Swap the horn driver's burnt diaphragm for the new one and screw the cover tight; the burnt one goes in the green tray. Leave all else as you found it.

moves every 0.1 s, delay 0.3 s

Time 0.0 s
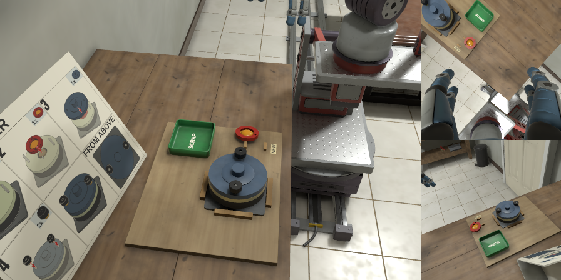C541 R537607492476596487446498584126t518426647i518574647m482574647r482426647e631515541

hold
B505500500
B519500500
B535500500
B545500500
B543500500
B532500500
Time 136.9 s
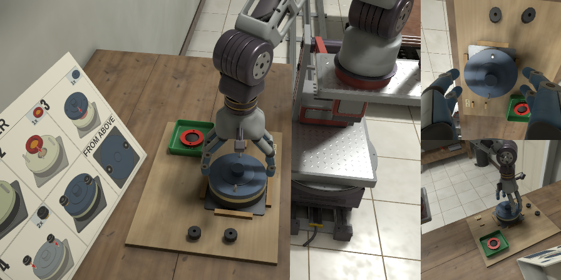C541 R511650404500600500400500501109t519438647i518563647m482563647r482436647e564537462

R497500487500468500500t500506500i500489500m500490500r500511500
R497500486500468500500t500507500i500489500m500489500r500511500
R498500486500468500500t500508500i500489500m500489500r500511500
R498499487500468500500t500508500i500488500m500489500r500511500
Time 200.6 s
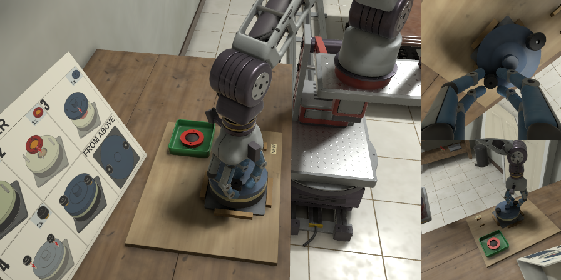C541 R509653394500600500579500561018t518483647i518517647m482518646r482483647e562543455

Rt500505500i500494500m500496500r500505500
Rt500505500i500494500m500496500r500505500
R500500500500501500500t500505500i500494500m500496500r500505500
R500500500500507500500t500504500i500495500m500496500r500505500
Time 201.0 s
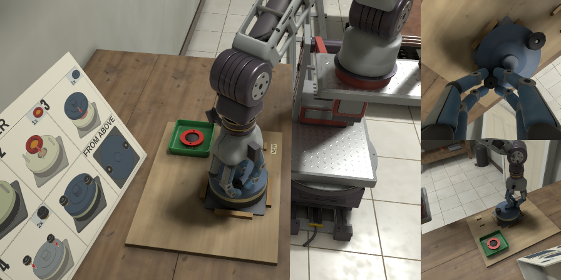C541 R509653394500600500580500560006t518489647i518511647m482513646r482488647e562543455

R500500500500517500500m500496501
R500500500500535500500m500495500r500500499
R500500500500551500500i500496498m500499499r500502499
R500500500501559500500t500520489i500472483m500475485r500526484
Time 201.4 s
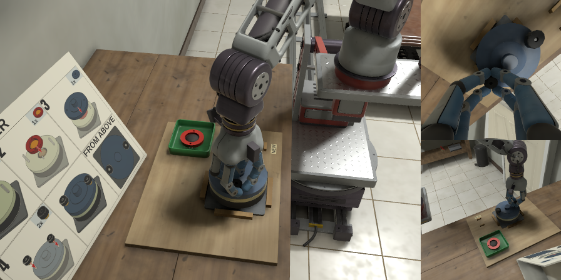C541 R509653394500600500584500555000t518493647i518507648m482509646r482493647e562543455

R500500500501560500500t500536474i500453459m500456462r500546461
R500500500501561500500t500544460i500446438m500448443r500553441
R500500500500561500500r500551443
R500500500500561500500i500448440
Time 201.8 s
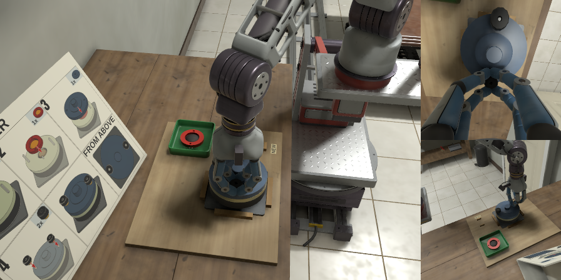C541 R509653394500600500599500487000t518494647i518505647m482507646r482496645e562543455

R500499500500561500500t500542462
R500499500501561500500t500542463m500448445r500550444
R500499500501561500500
R500499500501561501500
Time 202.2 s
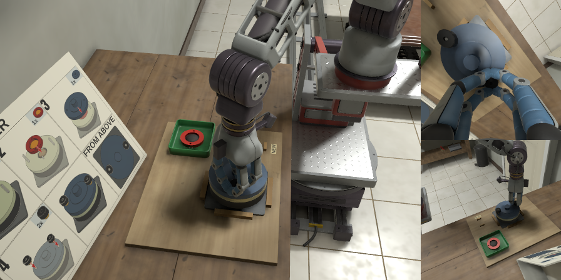C541 R509653394500600500555500416000t518496646i518504646m482507645r482498644e561543455

R500499500500561501500
R500499500500561500500
R500500500500561500500
R500500500500561500500
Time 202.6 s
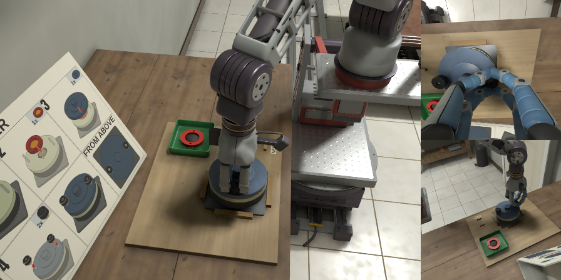C541 R509653394500600501472500404000t518496646i518504646m482507645r482498645e562543455

R500499500500561500500
R499499500500561500500
R499500500501561500500
R500500500501561500500
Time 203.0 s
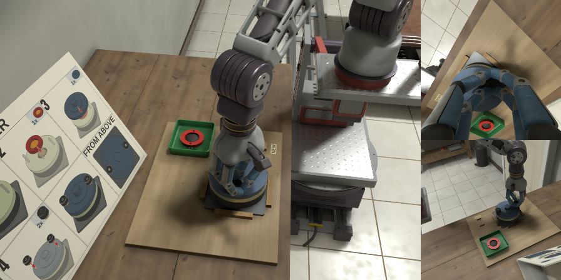C541 R509653394500600500409500459000t518496646i518504646m482507645r482498645e562543455

R500499500501561500500i500448441
R500499501500561501500
R500500501500561501500
R500500501500561500500
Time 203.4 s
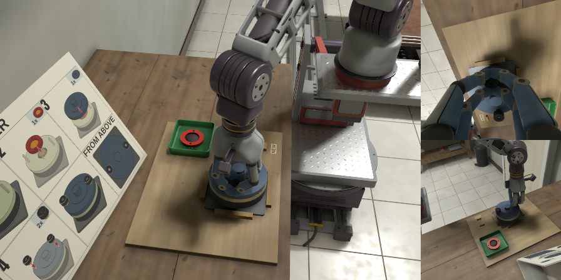C541 R509653394500600500409500542000t518495646i518504646m482507645r482498645e561543455

R500500500501562500500
R500500501501562500500
R500500501501558500500
R500499501500545500500
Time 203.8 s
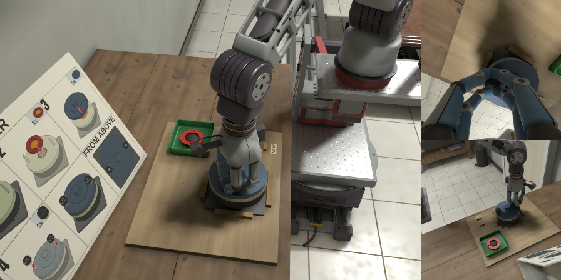C541 R509653394500600500473500596000t518495646i518504646m482506645r482498645e562543455

R500500500500530500500
R500500500500515500500t500541466i500449445m500449449r500549448
Rt500537471i500452454m500453457r500545457
Rt500533477i500456463m500457466r500541466
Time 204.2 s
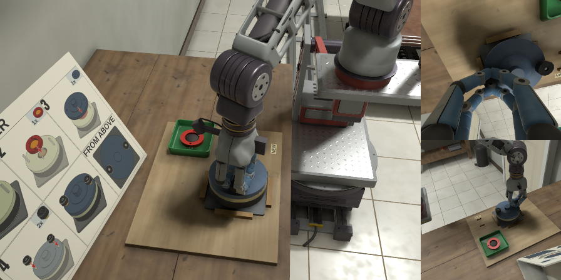C541 R509653394500600500544500590000t518496646i518504646m482507645r482498645e562543455

hold
Rt500532477i500456463m500458466r500540466
Rt500524484i500466475m500467477r500531477
R500500500500499500500t500506495i500489492m500488493r500508494
R500500500500492500500t500492500i500508500m500506500r500490501
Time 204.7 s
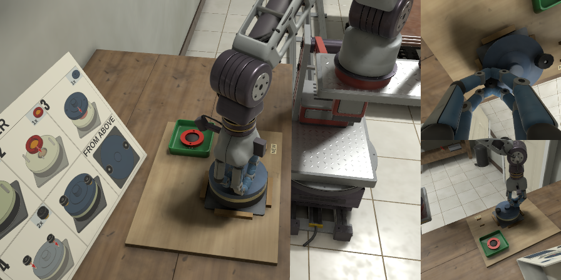C541 R509653394500600500551500586000t518495646i518504646m482507645r482498645e562543455

R500500500500483500500t500491501i500510501m500508501r500488502
R500500499500465500500
R500500500500449500500r500492502
R500500500499441500500r500497500
R500500500499439500500r500499500
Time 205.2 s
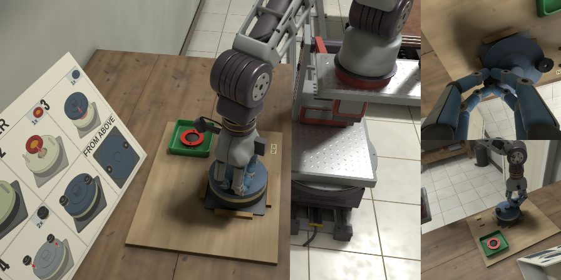C541 R509653394500600500541500591003t519489646i518508645m482510645r482492645e562543455

R500500500500438500500i500501500
R500500500500438500500
R500500500500439499500
R500500500500439499500
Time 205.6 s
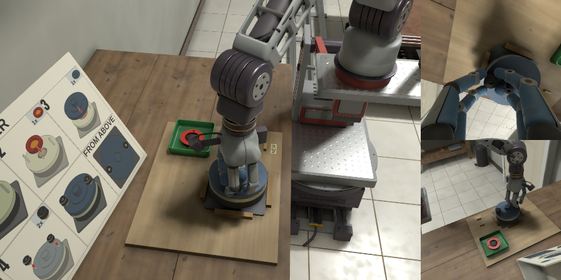C541 R509653394500600500465500594012t519486647i518514647m482515646r482485647e562543455

R500500500499439500500
R500500500499439500500
R500500500500439500500
R500500500500438500500
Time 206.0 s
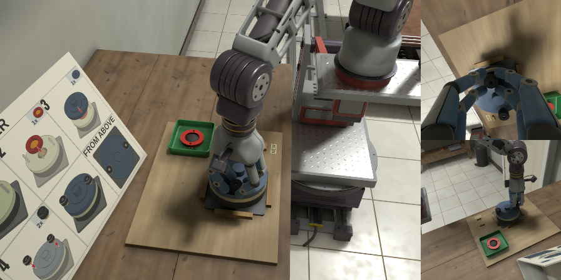C541 R509653394500600500406500534013t519486647i518515647m482515646r482485647e561543455

R500499500500438500500
R500500500500439499500
R500501500500439499500
R500500500499439500500
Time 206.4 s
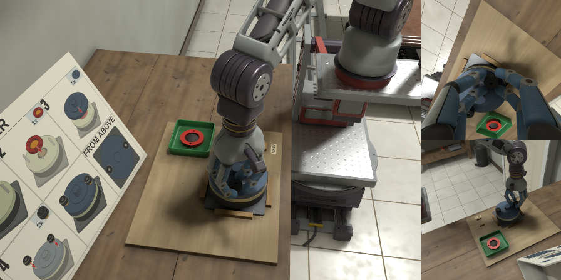C541 R509653394500600500413500450013t519486647i518515647m482515646r482485647e562543455

R500500500499438500500
R500500500500438500500
R500501500500439500500
R500499500500439500500
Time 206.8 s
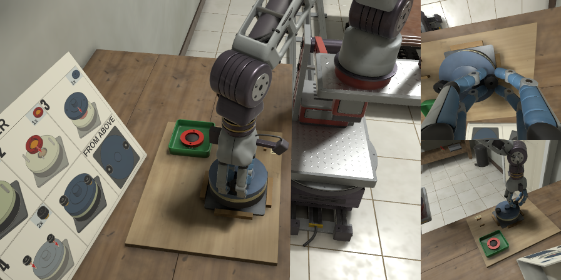C541 R509653394500600500482500402013t519486647i518515647m482515646r482485647e562543455

R500500500500439500500
R500500500500439500500
R500500500500439499500
R500500500500438499500
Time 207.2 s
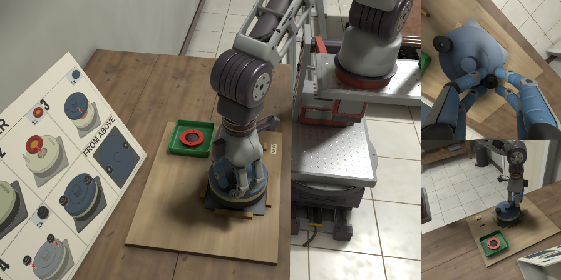C541 R509653394500600500564500423013t519486647i518515647m482515646r482485647e562543455

R500500500499438500500
R500500500499441500500
R500500500500455500500
R500500500500470500500
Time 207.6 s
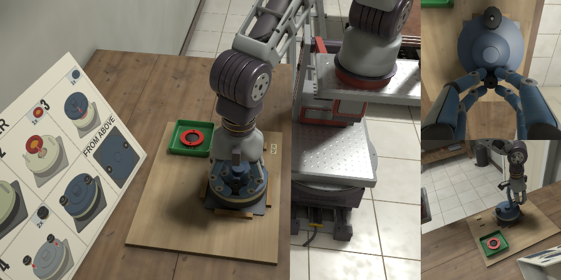C541 R509653394500600500600500499013t519486647i518515647m482515646r482485647e561543455

R500499500500485500500
hold
R500501500
hold
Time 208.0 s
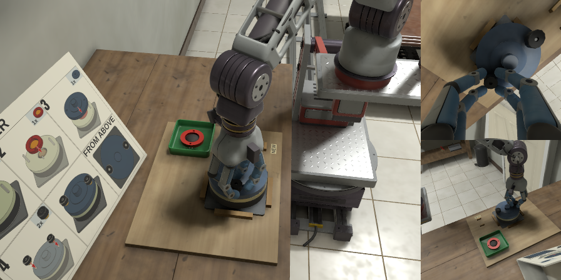C541 R509653394500600500580500560013t519486647i518515647m482515646r482485647e562543455

Rt500502500i500498500m500499500r500502500
Rt500505500i500495500m500495500r500505500
Rt500505500i500495500r500505500
R500499500t500505500i500494500m500495500r500505500
Rt500505500i500494500m500495500r500505500
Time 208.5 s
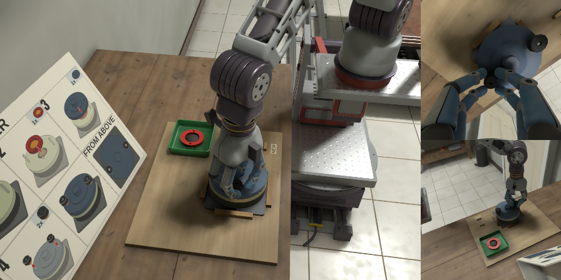C541 R509653394500600500577500564011t519487647i518514647m482514646r482486647e561543455

Rt500505500i500494500m500495500r500505500
R500500500500502500500m500495500r500505500
R500500500500508500500t500509496i500486494m500488495r500513495
R500500500500517500500t500522488i500469481m500471483r500530482
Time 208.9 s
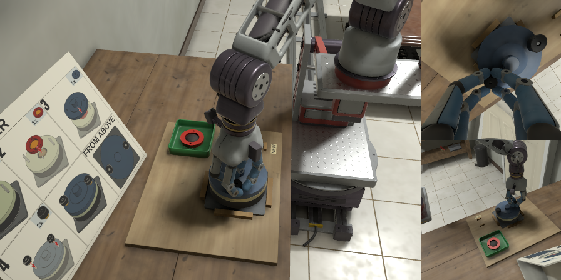C541 R509653394500600500577500564000t519493647i518508647m482508647r482492647e562543455

R500500500500534500500
R500500500500551500500t500523485i500468477m500470479r500531478
R500500500500560500500t499525484i500465475m500467476r500534476
R500500500501561500500t499529480i500461469m500462470r500538470
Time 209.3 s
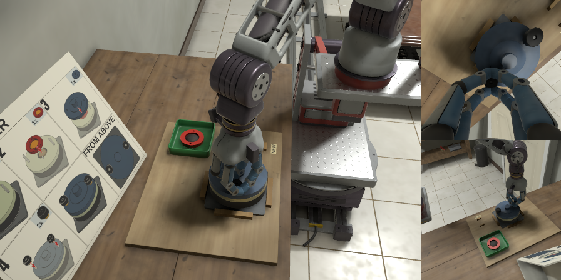C541 R509653394500600500587500550000t519497646i518503646m482503645r482497646e562543455

R500500500501561500500t499533475i500456461m500457463r500542462
R500500500501561500500t499535472i500454457m500455459r500545458
R500500500500561500500t499537470i500453454m500455456r500545456
R500500500500562500500t499537469i500452452m500453454r500546454
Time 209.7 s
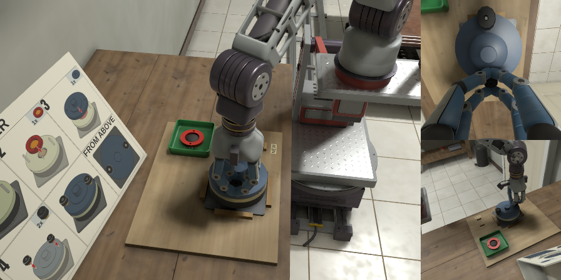C541 R509653394500600500595500470000t519496646i518503646m482504645r482497646e562543455

R500500500500562501500t499538468i500451451r500547453
R500500500501561500500i500451450m500452453r500547452
R500500500501561500500t499539465i500451446m500451447r500549447
R500500500500562500500t499539466i500451447m500451448r500549448
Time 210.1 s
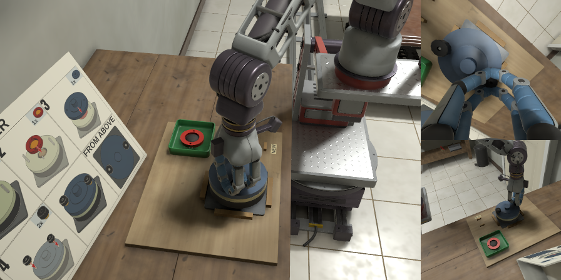C541 R509653394500600500538500408000t519496646i518503646m482504645r482497645e561543455

R500500500500561500500t499540465i500450446m500450447r500549447
R500500500500561500500t499541463i500450443m500450445r500549445
R500500500501561500500t499541462m500450444
R500500500501562500500t499542462i500449442r500549444
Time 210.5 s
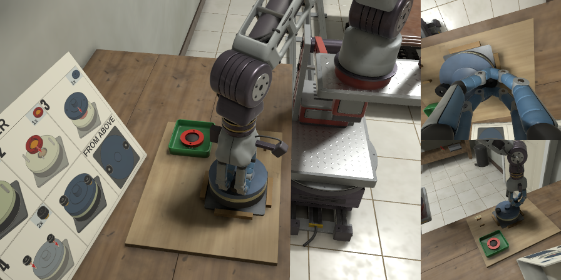C541 R509653394500600500454500411000t519496646i518502645m482503645r482498645e562543455

R500500500500562500500m500449443
R500500500500561501500
R501500500501561501500
R501500500501561500500
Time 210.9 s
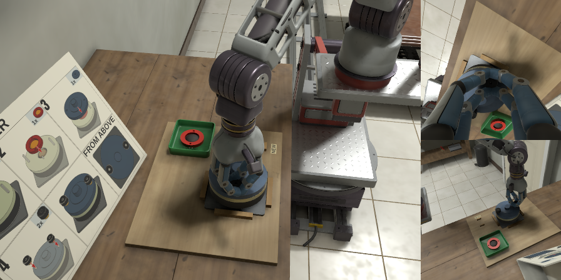C541 R509653394500600500403501478000t519495646i518502645m482504645r482498645e561543455

R500500500500562500500
R500500500500562500500
R500500500500561500500
R500500500501561500500
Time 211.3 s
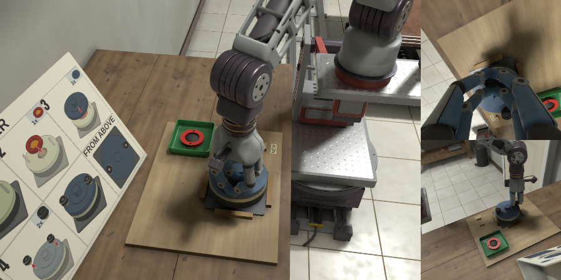C541 R509653394500600500420500560000t519495646i518502645m482505646r482498645e561543455

R500500500501561500500
R500501500501559501500
R500500500500546501500
R500500500500530500500m500447442
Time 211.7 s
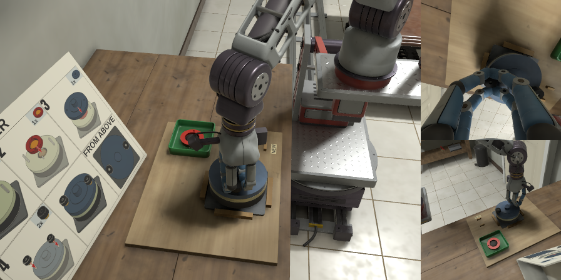C541 R509653394500600500494500600000t519494646i518502645m482506646r482498645e561543455

R500500500500515500500t499543464i500451446m500448446r500548448
Rt499539470i500454455m500451455r500545457
Rt499535476i500458464m500455464r500540466
hold
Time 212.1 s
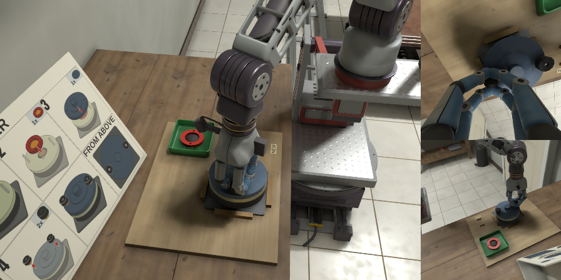C541 R509653394500600500549500587000t519494646i518502645m482506646r482498645e562543455

Rt499534476i500458465m500456464
Rt499526483i500468476m500465475r500530477
R500501500500499500500t499507494i500491493m500488492r500508494
R500501500500492500500t499494500i500510501m500506500r500490501
R500500500500483500500t499492500i500512501m500508500r500489501
R500500500500465500500r500490502
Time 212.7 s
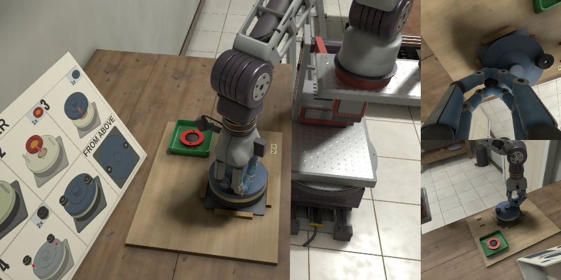C541 R509653394500600500551500586000t519494647i518502645m482506646r482498645e562543455

R500500500500449500500m500505501
R500500500500441499500
R500500500499439499500
R500500500499439500500
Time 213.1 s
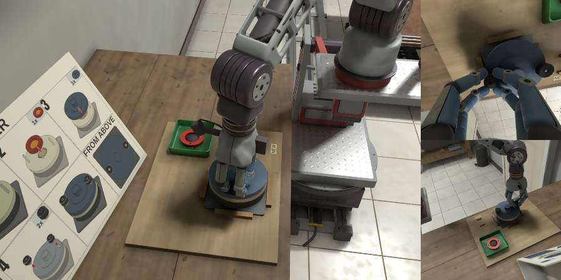C541 R509653394500600500527500596010t518487646i518512646m482512646r482488646e562543455

R500500500499439500500
R500500500500438500500
R500500500500438500500
R500500500500439500500
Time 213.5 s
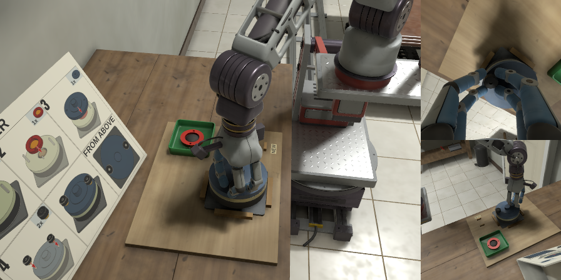C541 R509653394500600500446500584013t518485646i518515646m482514647r482486646e561543455

R500500500499439500500
R500500500499439499500
R500499500500439500500
R499500500500439500500
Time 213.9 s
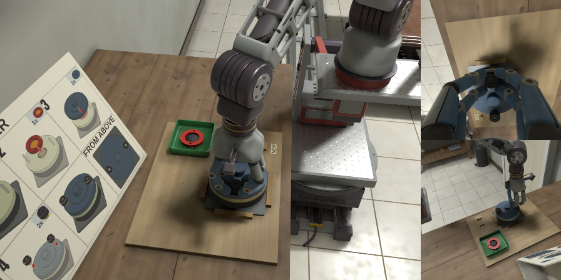C541 R509653394500600500401500512013t518485646i518515646m482514647r482485646e562543455

R500500500500438500500
R500500500500438500500
R501500500500439500500
R500500500500439499500
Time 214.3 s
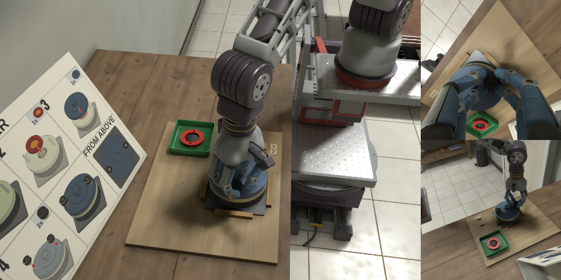C541 R509653394500600500426500432013t518485646i518515646m482514647r482485646e562543455

R500500500500439499500
R500500500499439500500
R500500500499439500500
R500500500500438500500
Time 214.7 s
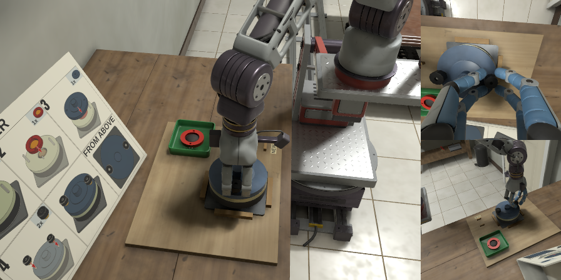C541 R509653394500600500504500400013t518485646i518515646m482514647r482485646e562543455

R500501500500438500500
R500500500500439500500
R500500500500439500500
R500500500500439500500
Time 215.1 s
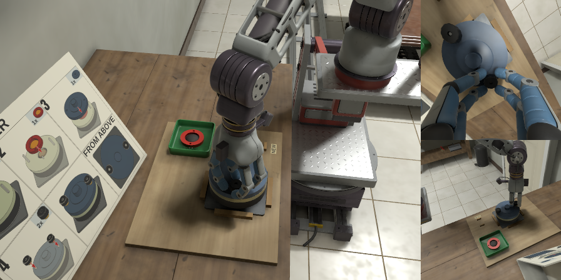C541 R509653394500600500579500439013t518485646i518515646m482514647r482485646e562543455

R500500500499441500500
R500500500499454500500
R500500500500470500500
R500500500500485500500
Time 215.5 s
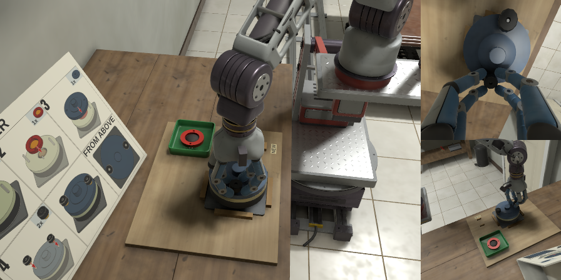C541 R509653394500600500598500521013t518485646i518515646m482514647r482485646e562543455

hold
hold
hold
Rt500501500i500499500m500498500r500501500
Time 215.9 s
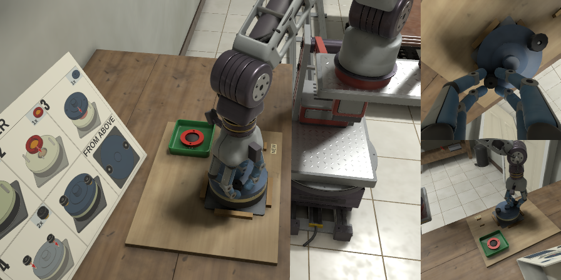C541 R509653394500600500577500564013t518485646i518515646m482514647r482485646e562543455

Rt500504500i500496500m500495500r500505500
hold
Rt500504500i500496500m500495500r500505500
Rt500504500i500496500m500495500r500505500
R500500500500502500500t500504500i500496500m500495500r500505500
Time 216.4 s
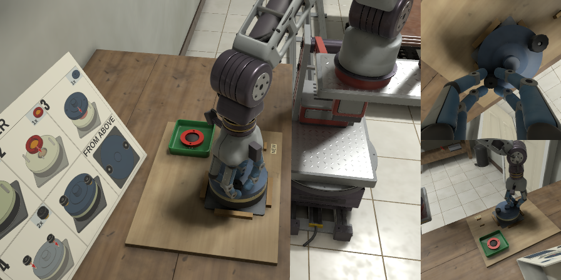C541 R509653394500600500577500564009t518488646i518513646m482512647r482488647e562543455

R500500500500508500500t500504500i500496500m500495500r500505500
R500500500501517500500t500504500i500495500
R500500500501535500500t500507497i500490496m500488495r500511495
R500500500500551500500t500521488i500471482m500469480r500531480
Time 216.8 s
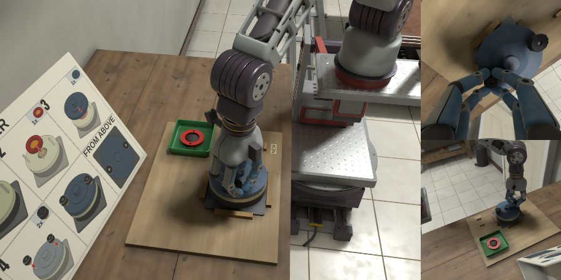C541 R509653394500600500578500562000t518492646i518509646m482507647r482493647e562543455

R500500500500559500500t500532478i500458466m500455463r500544464
R500499500500561500500t500538469i500452453m500449449r500550450
R500499500501562500500t500540465i500450447m500449444r500549446
R500499500500562500500t500540464i500451446m500448441r500550444
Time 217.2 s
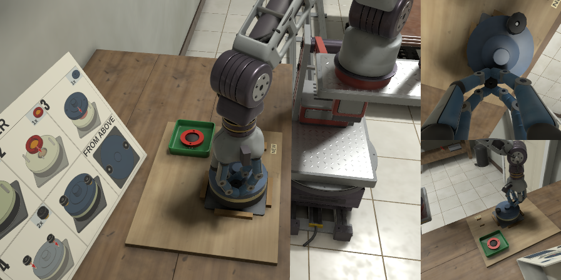C541 R509653394500600500599500513000t518495646i518505646m482505647r482495646e562543455

R500499500500561500500m500448440
R500499500500561500500
R500499500501561500500m500447440
R500499500501562500500
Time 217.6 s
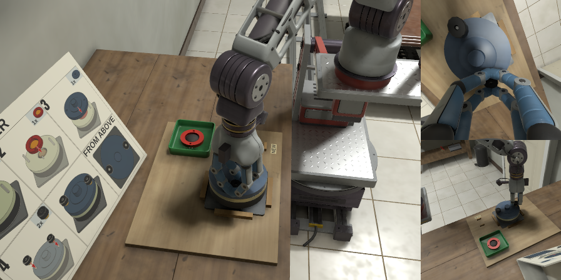C541 R509653394500600500574500432000t519496645i518503644m482504646r482498644e561543455

R500499500500562500500
R500499500500562500500
R500499500500561500500
R500500500501561500500t500541463
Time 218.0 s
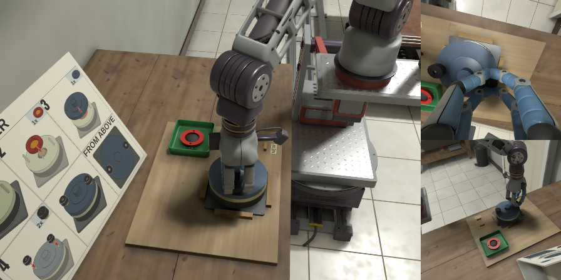C541 R509653394500600500496500400000t519495646i518503644m482505646r482498644e561543455

R500500500501561500500
R500500500500562500500
R500500500500562501500
R500500500500561501500
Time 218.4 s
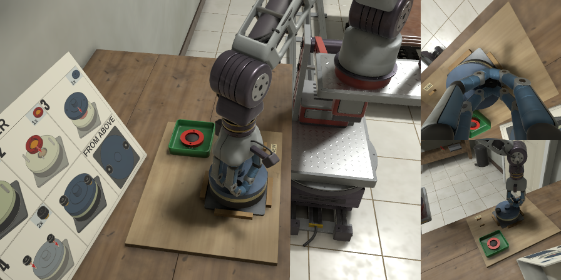C541 R509653394500600500421500439000t519495646i518503644m482506647r482498644e561543455

R500500500501561500500i500454450m500445439
R500499500500562500500
R500500500500562500500
R500500500500561500500
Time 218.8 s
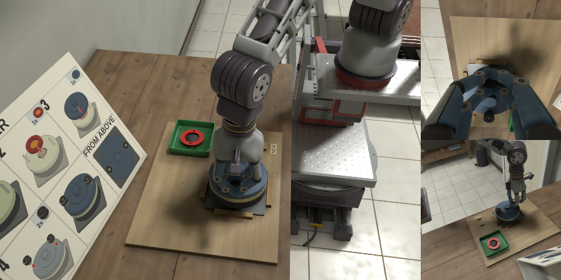C541 R509653394500600500402500520000t520495645i518500642m482506647r482498644e562543455

R500500500501561500500
R500500500501562500500
R500500500500562500500
R500500500500559500500
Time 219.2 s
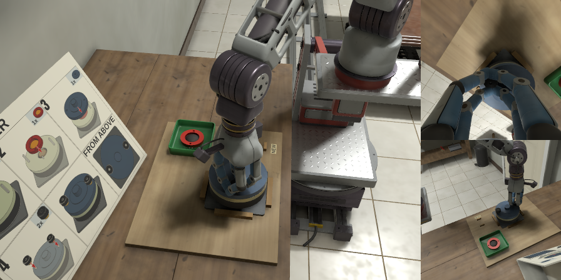C541 R509653394500600500453500588000t520494645i518500642m482506647r482498644e561543455

R500500500500545500500
R500500499501530500500
R500500500501515500500t498541466i500455454m500446443r500548449
Rt498538472i500459463m500449453r500545458
